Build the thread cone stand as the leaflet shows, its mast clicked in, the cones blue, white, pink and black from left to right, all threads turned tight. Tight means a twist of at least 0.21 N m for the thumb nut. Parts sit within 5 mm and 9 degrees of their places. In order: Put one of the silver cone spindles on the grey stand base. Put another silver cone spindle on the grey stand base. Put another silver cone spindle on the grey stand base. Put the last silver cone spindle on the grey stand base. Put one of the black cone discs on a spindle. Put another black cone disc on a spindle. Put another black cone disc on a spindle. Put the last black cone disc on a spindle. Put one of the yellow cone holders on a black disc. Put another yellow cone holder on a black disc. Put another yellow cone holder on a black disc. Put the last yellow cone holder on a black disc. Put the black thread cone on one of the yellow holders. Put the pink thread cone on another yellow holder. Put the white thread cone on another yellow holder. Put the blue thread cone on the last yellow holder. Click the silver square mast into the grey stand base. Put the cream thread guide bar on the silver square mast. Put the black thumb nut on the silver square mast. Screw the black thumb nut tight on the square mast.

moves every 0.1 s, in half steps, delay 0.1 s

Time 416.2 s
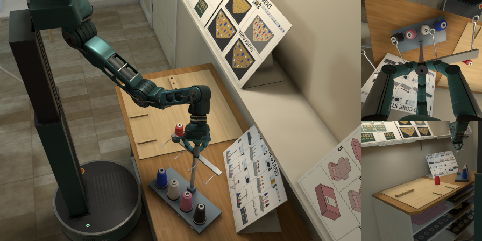C548 R527779464501600501510499599024t500481651i517510652m482510652e477749512

R501498499499568501500t500502499i496498499m504498499
R501498499499528501500t500499500i501500500m499500500
R501498499499500501500t500499500m499501500
R500500500500480500500t500498500i501501500m498501500
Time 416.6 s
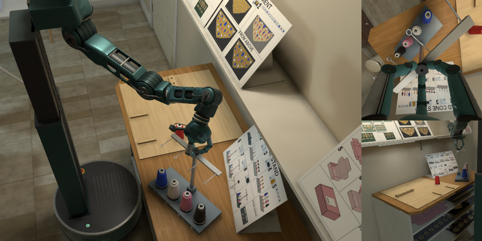C548 R527779464500600500556500583026t500480652i519511653m481511652e482738510

R500500500500444500500t500498500i501501499m498501500
R500500500500412500500
R500500500500394500500
R499500501500392500500i501501500
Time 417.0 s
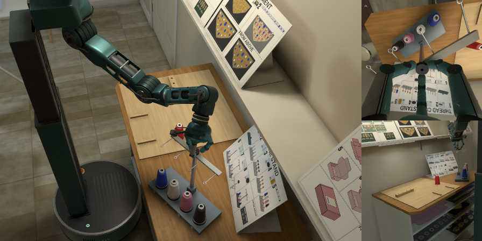C548 R527779464500600500514500599030t500477652i520512652m479512652e477749512

R497500500500392500500t500499500
R499500499499398499500t500501500i499499500m502499500
R499500499500436497500t500504500i497498500m504498500
hold
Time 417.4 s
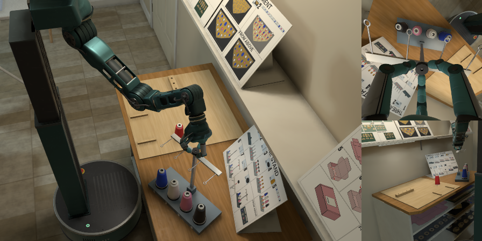C548 R527779464500600500444500583030t500477652i520512652m480512652e471756510

R500500500500506500500t500504500i497498500m499500500
R500502500501522501500t500499500i499500500m501499499
R499502501501554501500t500504499i494497498m508496497
R499500501500586500500t500508497i490494495m512493495
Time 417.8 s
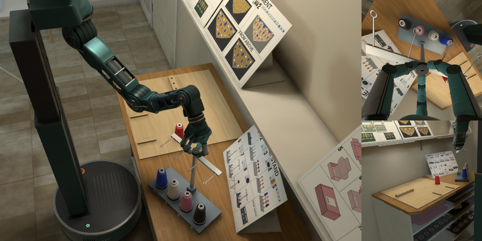C548 R527779464500600501450500586027t500479652i519511652m481511652e472755511

R500500500500604500500t500509496i490494495
R501498501500608500500
R501498501499610501500t500509496i490494495m512493495
R503498500499602501500t500510495i488493493m514492493
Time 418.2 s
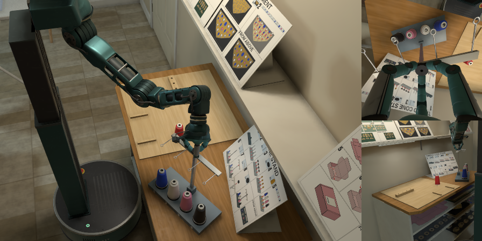C548 R527779464501600501511499599024t500480652i517510652m482510652e477749512

R501498499499566501500t500511495i487492493
R497498497499526501500i488492494m512493494
R496498499500506500500t500512495i488492494
R497498500i487491493
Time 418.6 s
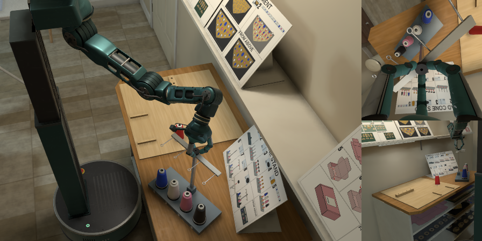C548 R527779464500600500555500583023t500480652i518510652m483510652e482739511

hold
Rt500509496i490493495m509494495
Rt500503499i497498499m503498499
Rt500499500i501500500m499500500
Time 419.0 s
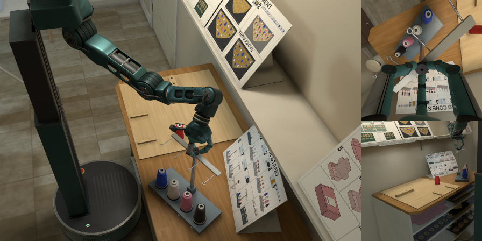C548 R527779464500600500556500583024t500480652i518510652m483510652e482739511

Rt500498500
Rt500498500i501501500m499501500
Rt500498500i502501500m499501500
Rt500498500
Rm499501499
